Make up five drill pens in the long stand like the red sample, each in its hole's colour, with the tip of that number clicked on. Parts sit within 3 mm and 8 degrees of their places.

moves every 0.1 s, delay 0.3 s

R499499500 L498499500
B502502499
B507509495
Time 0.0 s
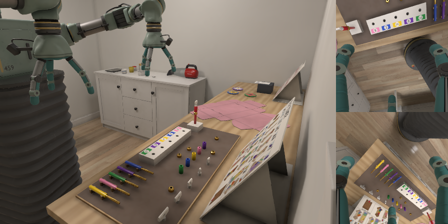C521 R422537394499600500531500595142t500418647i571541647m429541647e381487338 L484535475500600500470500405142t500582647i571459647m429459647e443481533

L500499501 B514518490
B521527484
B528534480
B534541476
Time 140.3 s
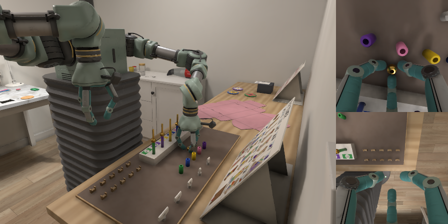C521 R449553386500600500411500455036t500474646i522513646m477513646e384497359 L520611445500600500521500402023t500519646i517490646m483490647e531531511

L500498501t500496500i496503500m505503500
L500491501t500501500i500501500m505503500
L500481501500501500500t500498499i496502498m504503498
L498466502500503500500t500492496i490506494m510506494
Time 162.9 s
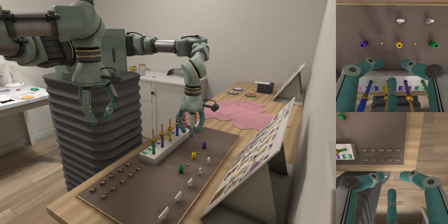C521 R449553385500600500411500455036t500474646i522513646m477513646e384497359 L521592432499600500496500400039t500528647i523486647m476486647e528518500

hold
hold
hold
hold
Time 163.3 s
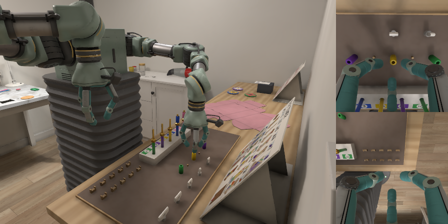C521 R449553385500600500411500455036t500474646i522513646m477513646e384497359 L523601428499600501496501400039t500528647i523486647m476486647e526523496

L499509499t500494500i495503500m505503500
L499519498
L499523498t500494500i495503500
L500519500500500499500t500494500i495503500m505503500
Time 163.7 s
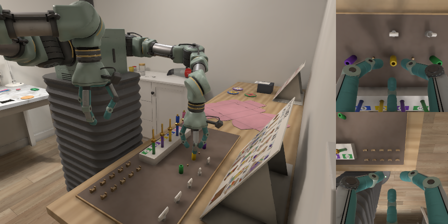C521 R449553386500600500411500455036t500474646i522513646m477513646e384497359 L523601428500600500496500400039t500527647i523486647m476486647e526524496

L500511501t500494500i495503500m505503500
L499506502t500494500i495503500m505503500
Lt500494499i495503499m505503499
Lt500494499i495503499m505503499
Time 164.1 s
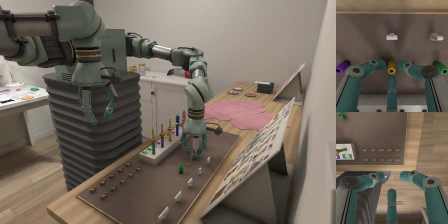C521 R449553385500600500411500455036t500474646i522513646m477513646e384497359 L523608427500600501496501400024t500519647i517490647m482490647e524528495

Lt500494500i495503500m505503500
Lt500499500i499501500m501500500
Lt500495497i493504496m507504496
L500497502t500490494i487508491m513507492
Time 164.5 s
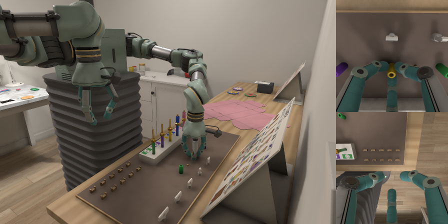C521 R449553386500600500411500455036t500474646i522513646m477513646e384497359 L523610427500600500496500400013t500513647i513492647m487493647e524529495

L500488501t500487493i483510489m516509490
L499476502
L495461506
L490450511
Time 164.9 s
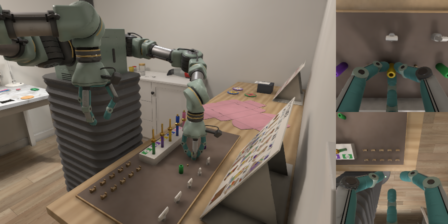C521 R449553385500600500411500455036t500474646i522513646m477513646e384497359 L523609427500600501496501400010t500512646i512493647m488493646e524528495

L484444519m514507492
L477443526
L471447534
L467452538
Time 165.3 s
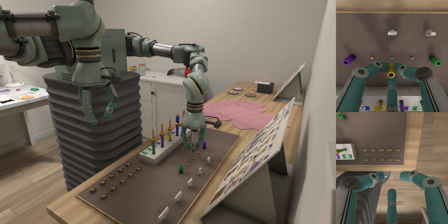C521 R449553385500600500411500455036t500474646i522513646m477513646e384497359 L521596429501600500496500400010t500512646i512493646m488494646e528518498

L465459540
L465467539e507484522
L470480534
L477492527
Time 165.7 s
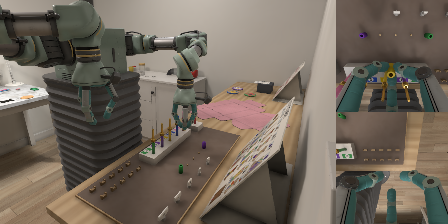C521 R449553386500600500411500455036t500474646i522513646m477513646e384497359 L511579440501600500495500400010t500512646i512493646m488494646e531506508

L486499517
hold
hold
hold
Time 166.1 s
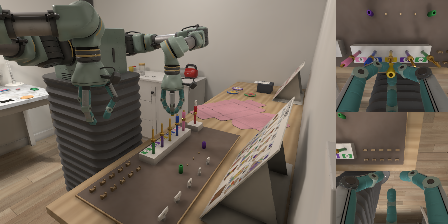C521 R449553386500600500411500455036t500474646i522513646m477513646e384497359 L501572451501600500496500400010t500512646i512493646m488494646e533504513

L499504501
L499508501501501499500
L499510501
L499508500
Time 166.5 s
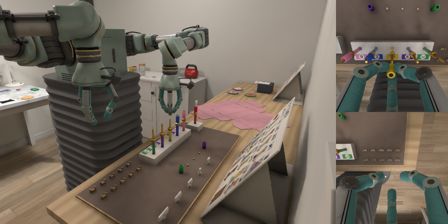C521 R449553385500600500411500455036t500474646i522513646m477513646e384497359 L500573452500600500496500400010t500512646i512493646m488494646e533505513

L499508501
L499508501
L500511502i484511490m515506492
L500514502
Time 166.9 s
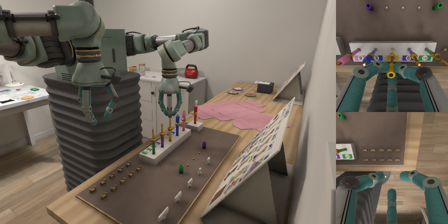C521 R449553385500600500411500455036t500474646i522513646m477513646e384497359 L500576451501600501495501400010t500512646i512493646m488494646e533507511

L500518502
L500520501
L499517501
L500511501
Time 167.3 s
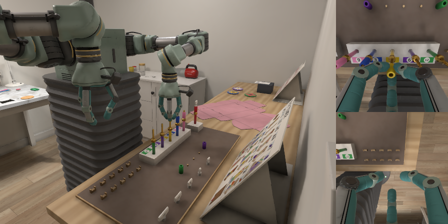C521 R449553386500600500411500455036t500474646i522513646m477513646e384497359 L500581452501600501495502400010t500512646i512494646m489493646e533510511

L499505502
hold
hold
L500499501i483509489m513507492
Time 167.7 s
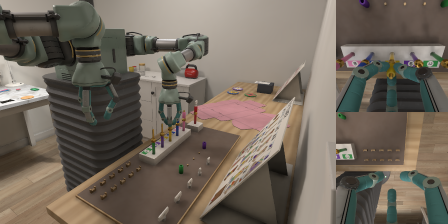C521 R449553385500600500411500455036t500474646i522513646m477513646e384497359 L500586451501600502495502400010t500512646i512494647m489493646e533513511

L500499501
Lt500491495i487507492m510505494
Lt500497498i496503498m504502498
Lt500501500i501500500m500499500
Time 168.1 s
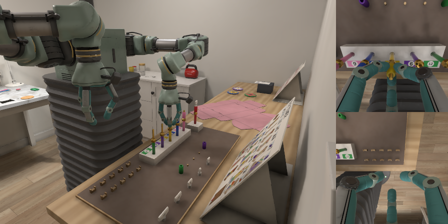C521 R449553386500600500411500455036t500474646i522513646m477513646e384497359 L500586451501600501495501400010t500512646i512493646m489493646e533513511

Lt500502500i502499500m498499500
Lt500503500i503499500m497498500
Lt500504500i503498500m496498500
Lt500513500i510494500m489494500
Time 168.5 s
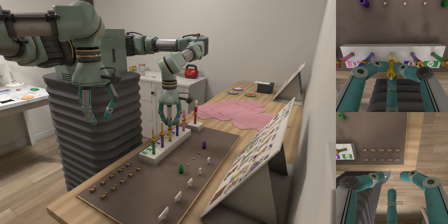C521 R449553386500600500411500455036t500474646i522513646m477513646e384497359 L500586451501600501495501400014t500514646i514492647m487492646e533513511

Lm491495501
Li507496500
hold
Lm498499500
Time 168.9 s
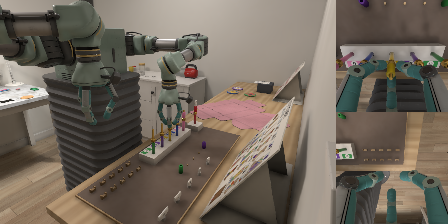C521 R449553385500600500411500455036t500474646i522513646m477513646e384497359 L500586451501600501495502400032t500524646i521488647m480488646e533513511

hold
L500497501
L500488501
L502477501
L513472501
L528475500
